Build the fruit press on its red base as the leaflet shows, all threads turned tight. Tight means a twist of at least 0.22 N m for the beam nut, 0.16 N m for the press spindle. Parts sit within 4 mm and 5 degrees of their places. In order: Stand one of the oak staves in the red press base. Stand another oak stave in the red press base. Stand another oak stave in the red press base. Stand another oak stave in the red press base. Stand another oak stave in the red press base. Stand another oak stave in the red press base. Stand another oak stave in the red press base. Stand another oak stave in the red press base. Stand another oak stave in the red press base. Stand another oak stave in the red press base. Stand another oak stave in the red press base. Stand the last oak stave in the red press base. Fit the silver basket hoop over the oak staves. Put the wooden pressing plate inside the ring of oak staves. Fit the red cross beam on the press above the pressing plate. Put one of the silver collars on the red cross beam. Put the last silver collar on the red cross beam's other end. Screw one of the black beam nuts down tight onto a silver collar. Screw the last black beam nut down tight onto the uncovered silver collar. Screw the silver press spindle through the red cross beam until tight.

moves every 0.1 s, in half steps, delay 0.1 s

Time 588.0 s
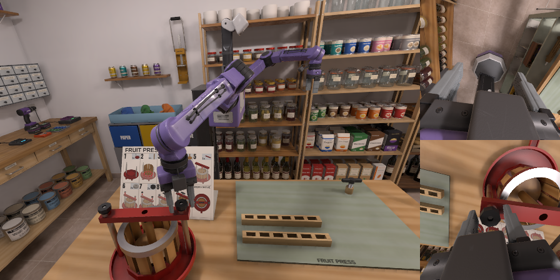C523 R473598360499600500409499459048e522518424 L658566568501600500495500400094e604515632

R500500500500386500500
R500500500500414500500
R500500500500448500500
R500500500500476500500
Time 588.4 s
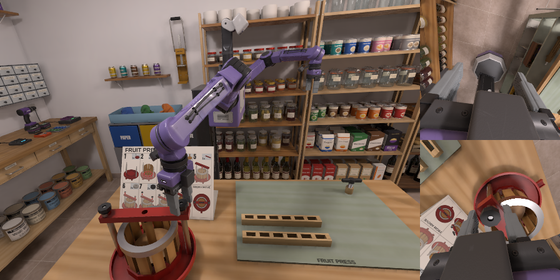C523 R473598360500600500454500411048e521517425 L658566568501600499495500400094e604515632

hold
hold
R500500502500500500475
hold
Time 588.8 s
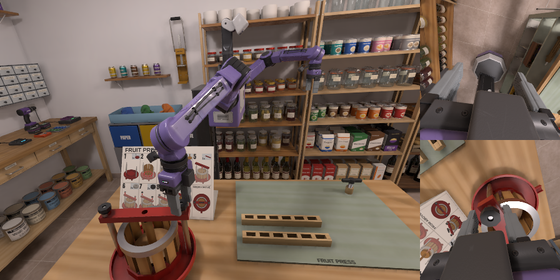C523 R473598360500600500460500408048e520516425 L658566568501600499495500400094e604515632

hold
R500498502
R500498502500526500500
R500498502500568500500e512510496
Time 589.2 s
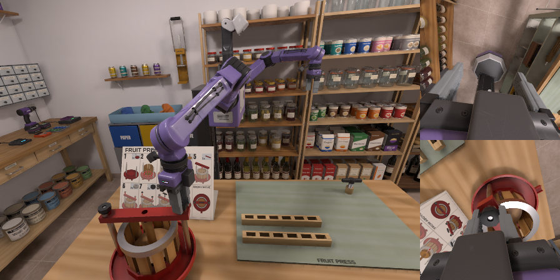C523 R473598360500600499459499409033e520516425 L658566568501600500495500400094e604515632

R500498502500604500500
R500498502500620500500
R500498502500624500500
R500498502500624500500e510512494
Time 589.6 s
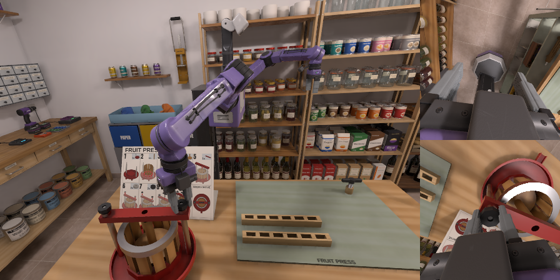C523 R473598360500600500412500452033e522518424 L658566568501600500495500400094e604515632

R500498502500624500500
R500498502500624500500
R500498502500624500500e508510496
R500498502500624500500
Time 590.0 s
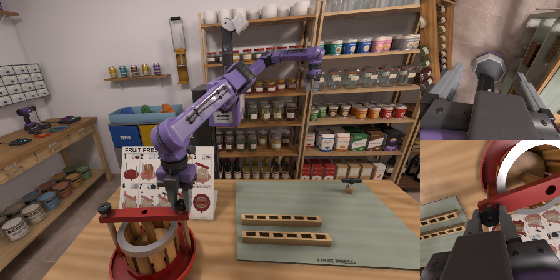C523 R473598360499600500405500530033e524520424 L658566568501600500495500400094e604515632

R500498502500624500500
R500498502500624500500e504510496
R500498502500624500500
R500498502500624500500
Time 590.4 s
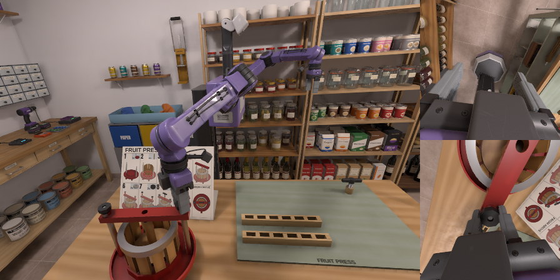C523 R473598360500600500456500590033e525521423 L658566568501600500495500400094e604515632

R500498502500624500500e504508496
R500498502500624500500
R500498502500624500500
R500498502500624500500
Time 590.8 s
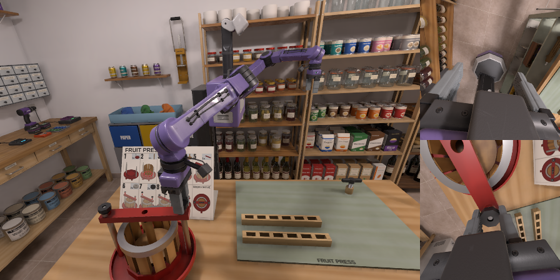C523 R473598360500600500534500594033e526523423 L658566568501600500495500400094e604515632

R500498502500612500500e504506498
R500498502500590500500
R500498502500566500500
R500498502500548500500
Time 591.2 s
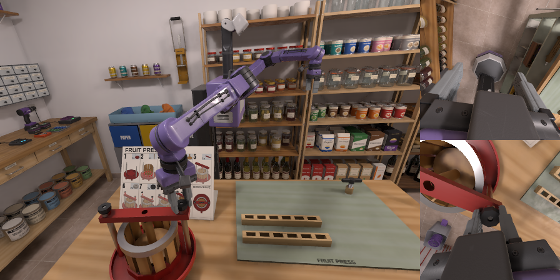C523 R473598360500600500585500553033e526524422 L658566568501600500495500400094e604515632

R500498502500532500500
hold
hold
hold
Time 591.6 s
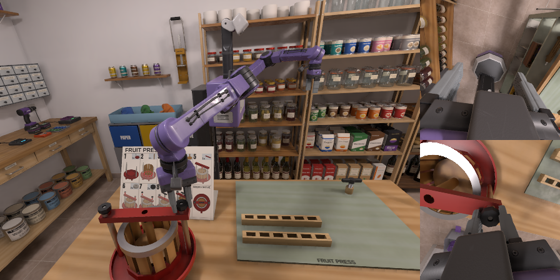C523 R473598360500600500593500538033e526524422 L658566568501600500495500400094e604515632

hold
hold
hold
R500496504
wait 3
R500496504500522500500
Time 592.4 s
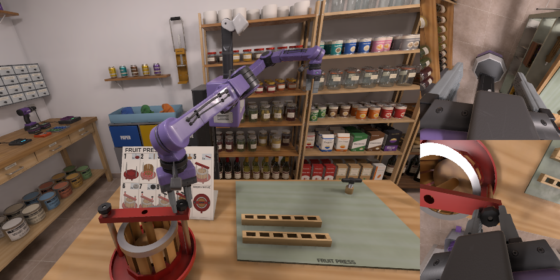C523 R473598360500600500593500537033e526524422 L658566567501600500495500400094e604515632

R500496504500536500500
R500496504500534500500
hold
hold
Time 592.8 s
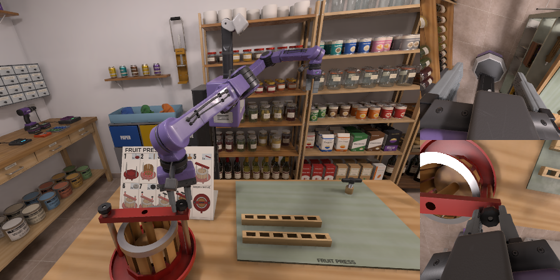C523 R473598360500600500597500524033e527524422 L658566568501600500495500400094e604515632

hold
R502496502500504498515
hold
R500498502500504500500
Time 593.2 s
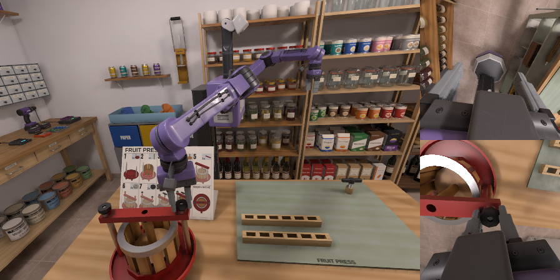C523 R473598360500600500598500522044e526523422 L658566568501600500495500400094e604515632

hold
R500486500
R502460500500498500500e506488506
R516448506500488500503e518480512
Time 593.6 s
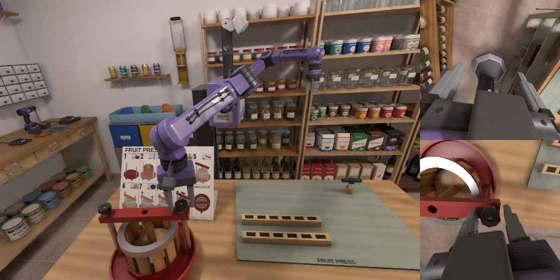C523 R473597361500600500598500520048e526523423 L658566568501600499495500400094e604515632

R542460518500474500500e538476520
R566484528500462500500e558476528
R582502534500456500500e570480534
R590512534502456500505e572484538
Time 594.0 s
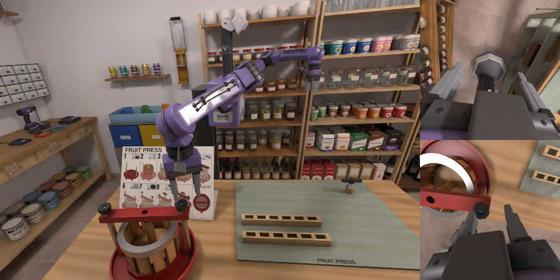C523 R480590363500600500594500533051e533519426 L658566568501600500495500400094e604515632

R592518536502456500500e570486540
R594520536502456500500e568488544
R594522538500456498500e566492546
R596522540500456498504
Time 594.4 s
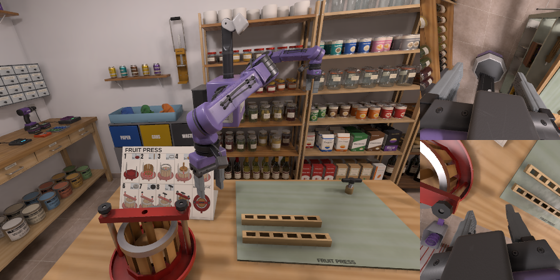C523 R497593370500600500581500559056e547516434 L658566568501600500495500400094e604515632

R596520538500456500500
R596520538502456500500
R594522538502458500500e550498552
R594522538502458498505e548502554
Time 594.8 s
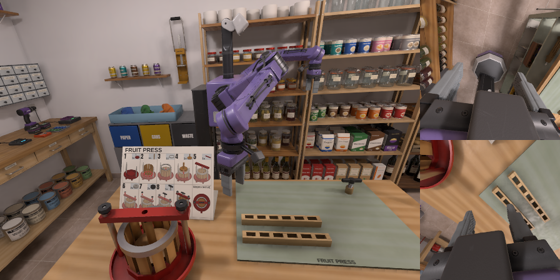C523 R515597377500600500560500580060e558515444 L658566568501600500495500400094e604515632

R594522538500456500500
R594520536500456500500
R596520538500456500500
R594522538502456498504e534504552
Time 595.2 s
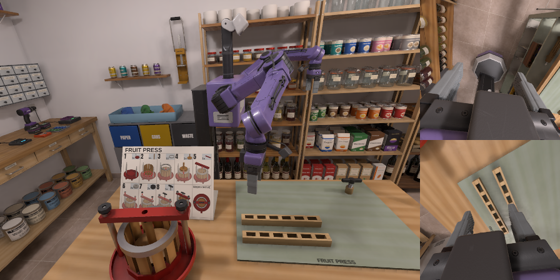C523 R532601384500600500536500593065e567515455 L658566568501600500495500400094e604515632

R594522538502456498500e532508552
R594522536502458500503e528510550
R596522536500458500500e524508552
R596520538500456498500e522508550
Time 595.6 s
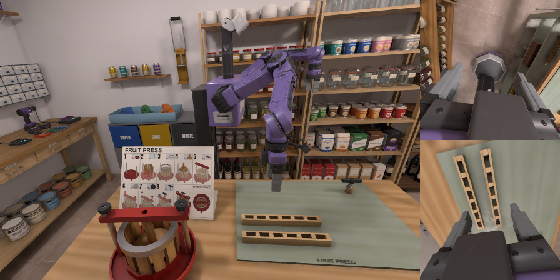C523 R550605392500600500508500600072e573517465 L658566568501600500495500400094e604515632

R594520538500456498500e520510546
R594520538500456498504e518512544
R594522536500456500500e516514540
R594522538500456500503e514516538
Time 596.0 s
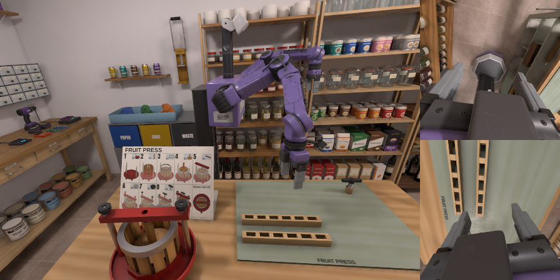C523 R568609399500600500479500598076e577519474 L658566568501600499495500400094e604515632

R596522538500456500500e514518534
R594522538502456500500e508508526
R594522538502456500500e502498514
R594522536500458498504e494488502
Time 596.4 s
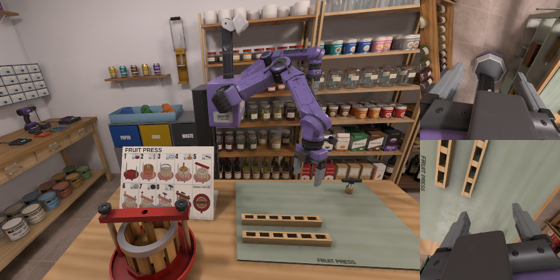C523 R586614406499600500452500588079e579522481 L658566568501600499495500400094e604515632

R596522536500458498500e496492498
R594520536500458498503e498498494
R596520538500456498500e502506494
R596520538500456498500
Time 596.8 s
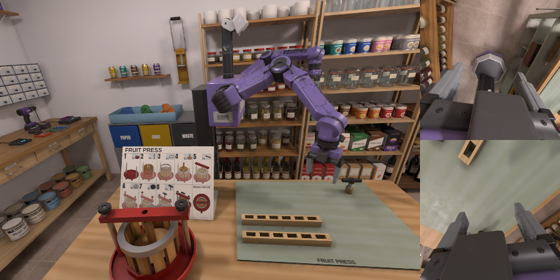C523 R604618413499600500430499571086e579521481 L658566568501600499495500400094e604515632

R596520538500456500500
R594522538500456500504
R594522538500456498500
R594522538500456498503
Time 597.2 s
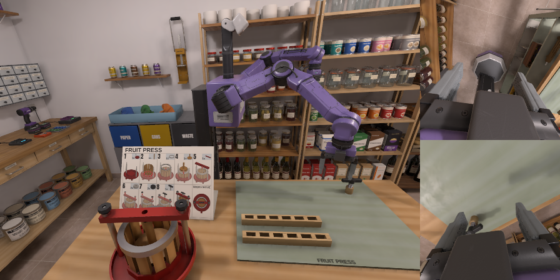C523 R622622420499600500412499548090e581525481 L658566568501600499495499400094e604515632

R594522536500456498500
R588526534500460498500
R574530528500466500500
R552526520500476500500
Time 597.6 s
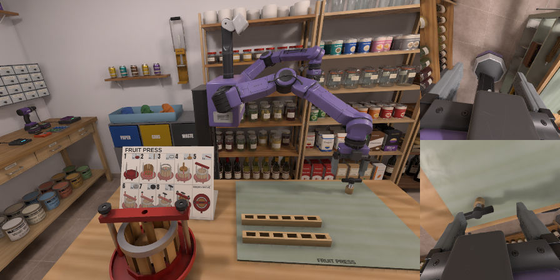C523 R639626428500600500402500521093e584534478 L658566568501600499495499400094e604515632

hold
R506504502
hold
hold
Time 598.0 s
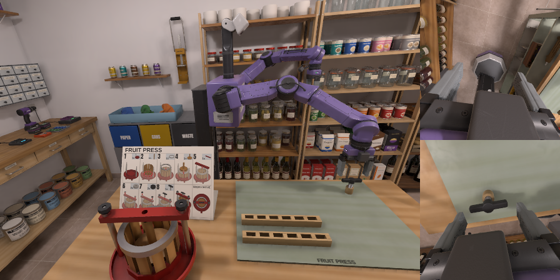C523 R646630430499600500401499511093e584540476 L658566568501600499495499400094e604515632

R500500500
R502512498
R506530496502500498500
R506546494
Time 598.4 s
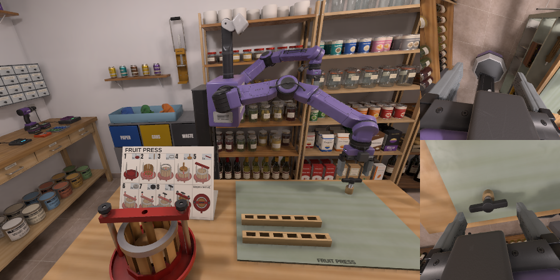C523 R646630430500600500401500511093e585541476 L658566568501600499495499400094e604515632

R504554496e502544490
R500546498
R500530500
hold
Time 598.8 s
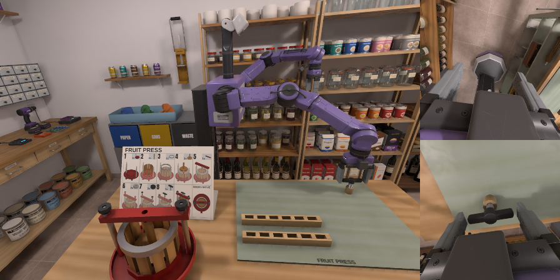C523 R646639429500600501401500511093e585548474 L658566568501600500495500400094e604515632

hold
hold
R500500500500500500460
R500500500500500500460
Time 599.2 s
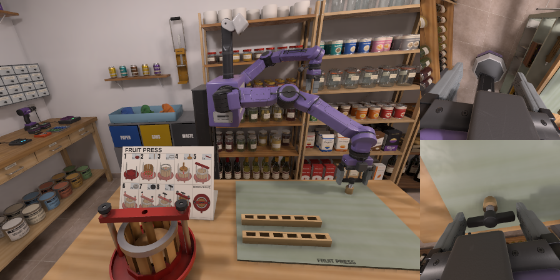C523 R647640429500600501401500511093e585549473 L658566568501600499495499400094e604515632

R500500500500500500460
R500500500500500500490
R500484500500500500490
R500456500500500500490
R482432496
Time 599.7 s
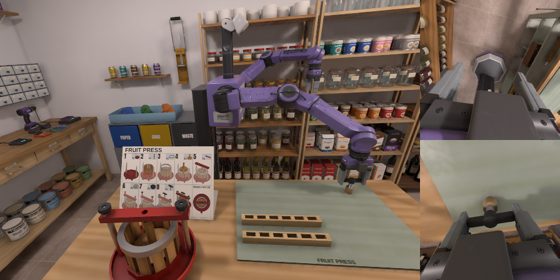C523 R647640429500600501401500511079e585549473 L658566568501600499495500400094e604515632

R448424486
R414432474500498500500
R392446466e482416526
R382460462500498502500
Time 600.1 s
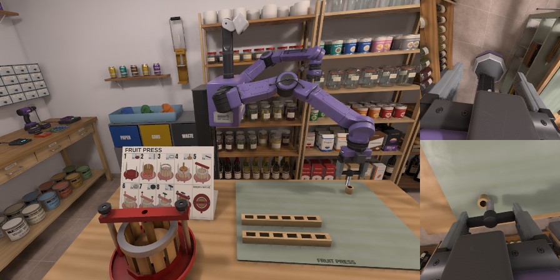C523 R639628427501600500401501511079e583534478 L658566568500600499495499400094e604515632

R380466460
R382468460
R380468460
R380470462500498502500e472452492
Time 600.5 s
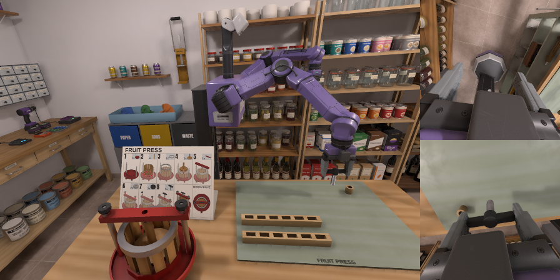C523 R618621420501600500400501510079e579521480 L658566568500600500495500400094e604515632

R380470462e472458490
R380470460e472460484
R380468460e468460478
R380468460500498502500e466462474
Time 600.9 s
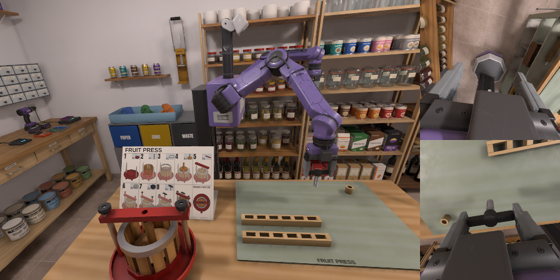C523 R595615412501600500400501509079e573512478 L658566568501600499495500400094e604515632

R380470460e466466472
R380468460e464468468
R380468462e462470466
R380470462500498502500e462474464
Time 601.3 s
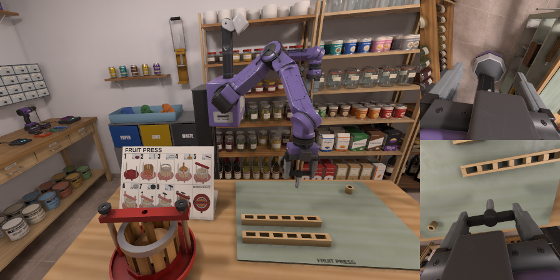C523 R573609405501600500400501508079e567505472 L658566568501600499495499400094e604515632

R380470462e462478462
R380470460e460480462
R382468460e458482460
R380468462e456486458
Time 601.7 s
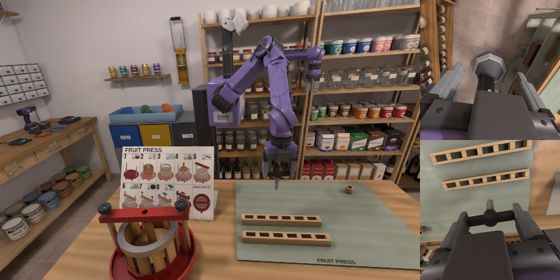C523 R551604397501600500400500507079e559500465 L658566568501600499495499400094e604515632

R380468462500498500500e454488458
R380470462
R382470460
R382468460498498502500
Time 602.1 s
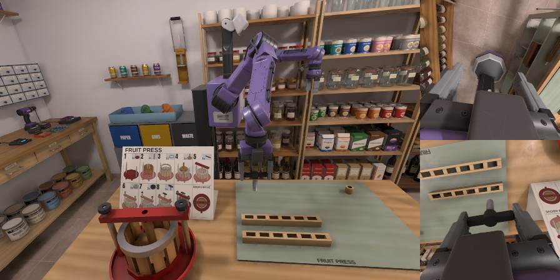C523 R529598390501600501400501506079e550498457 L658566568501600499495499400094e604515632

R382468460
R382468462
R382468462e444508454
R382468462
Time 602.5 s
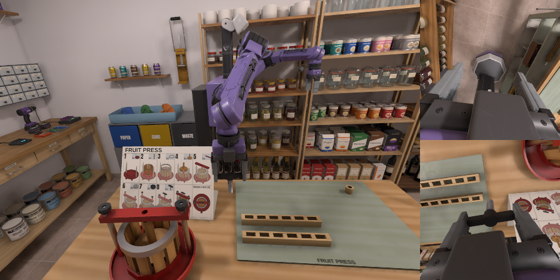C523 R507592383501600500400501505079e539497449 L658566568501600499495499400094e604515632

R382470460500498502500
R382470462e440524454
R380470462e448534450
R382468462e452544448
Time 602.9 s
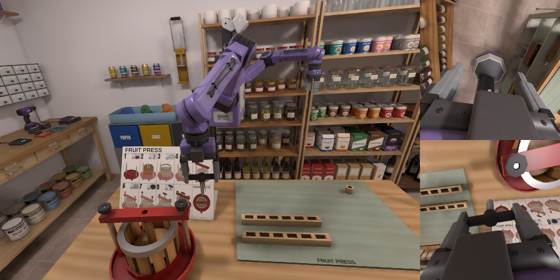C523 R485587375501600501400501504079e527499440 L658566568501600499495499400094e604515632

R382468462498498502500e444550448
R382470460e438560448
R382470460e428570448
R392478464e426574454
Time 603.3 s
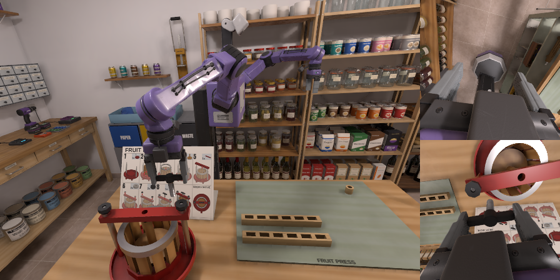C523 R463581368500600501400500503079e516509430 L658566568501600499495499400094e604515632

R410494470e430572464
R438504480498498502500e450556478
R470506490e474530488
R492500496e494512496
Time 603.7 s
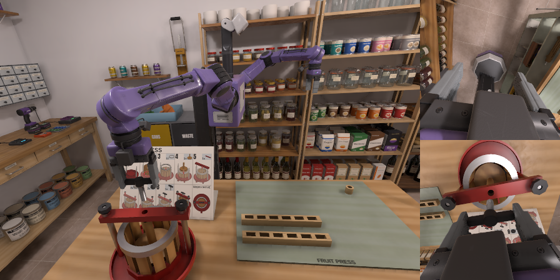C523 R445579362500600501400500502079e503522423 L658565568501600499495500400094e604515632

Re500502498
hold
hold
hold
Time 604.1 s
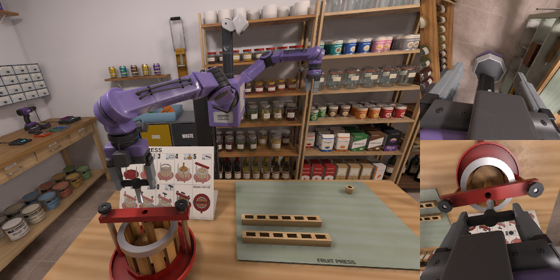C523 R445579361499600500400499502079e502523422 L658566568501600499495499400094e604515632

hold
R500500500
R500500500
R500500500
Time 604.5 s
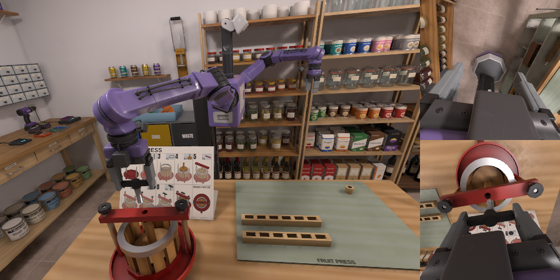C523 R444579361500600500400500502079e502523422 L658566568501600500495500400094e604515632

hold
hold
R506504498500500498500
R510510496e506510494
R508528496e510520490
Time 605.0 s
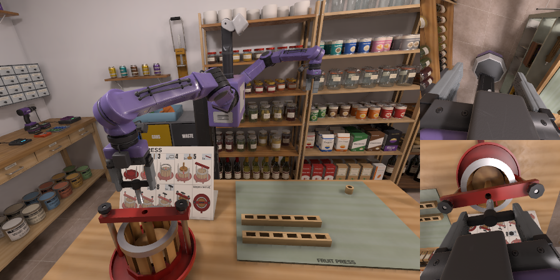C523 R445580361500600500400500502079e502523422 L658566568501600500495500400094e604515632

R502542498e512524488
R500546500
R500538500
R500532502
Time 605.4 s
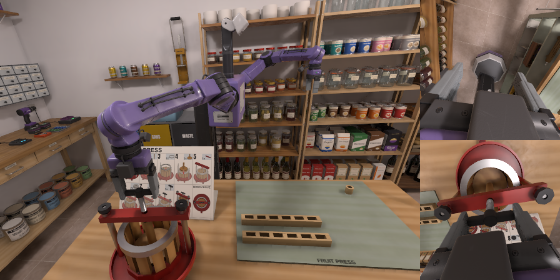C523 R446587360500600500400500502079e504527420 L658566568501600500495500400094e604515632

R500526502
R500516502
hold
hold
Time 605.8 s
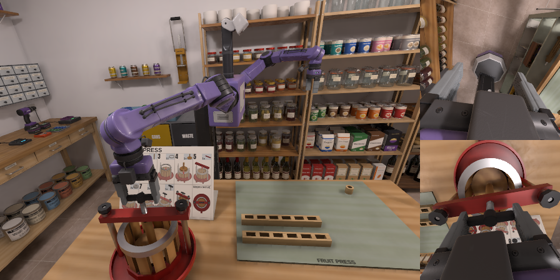C523 R446591361500600500400500502079e504528420 L658566568501600499495499400094e604515632

R500506500500546500500
R500506500500594500500
R500506500500624500500
R500506500500628500500e502506498
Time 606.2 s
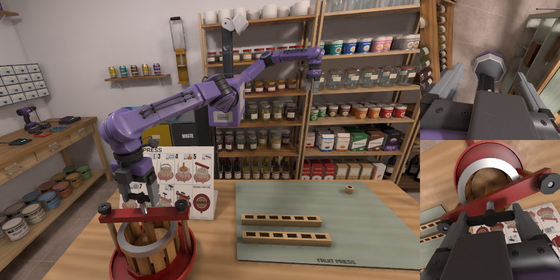C523 R445591361500600500407500538079e504528420 L658566568501600499495499400094e604515632

R500506500500630500500
R500506500500630500500
R500506500500630500500
R500506500500630500500
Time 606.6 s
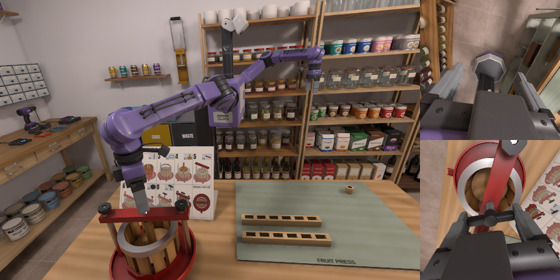C523 R445591361500600500466500594079e504529420 L658566568501600499495499400094e604515632

R500506500500630500500e504506496
R500506500500630500500
R500506500500630500500
R500506500500630500500
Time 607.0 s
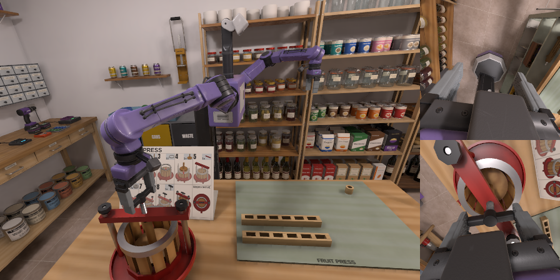C523 R445591361500600500547500588079e505529420 L658566568501600499495499400094e604515632

R500506498500630500500
R500506498500626500500e504506498
R500506498500606500500
R500506498500582500500
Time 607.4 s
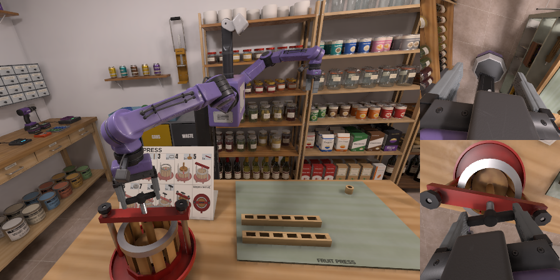C523 R445591361500600500597500526079e505529420 L658566568501600499495499400094e604515632

R500506498500548500500
hold
hold
hold
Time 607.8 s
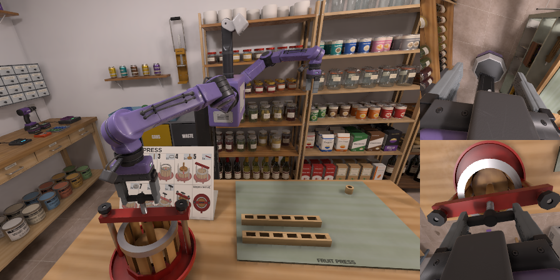C523 R446591361500600500600500498079e505529420 L658566568501600499495499400094e604515632

R500506498500500500515
hold
hold
hold
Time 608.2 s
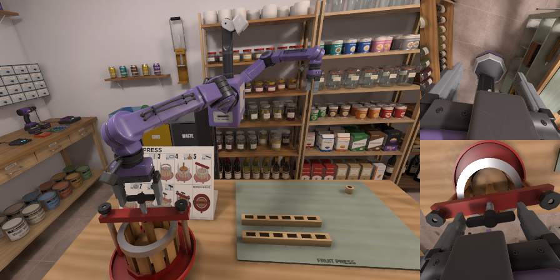C523 R445592361500600500600500498094e505529419 L658566568501600500495500400094e604515632

R500498502500494500500
R500498502500454500500
R500498500500410500500
R500500498500380500500e500500500
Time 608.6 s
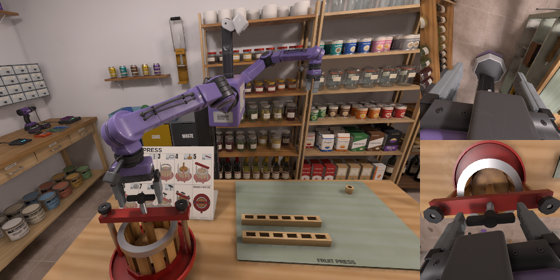C523 R445592361500600500599500515094e505529419 L658566568501600499495499400094e604515632

R500500498500374500500
R500500500500372500500
R500498502500372500500e502500500
R500498502500372500500
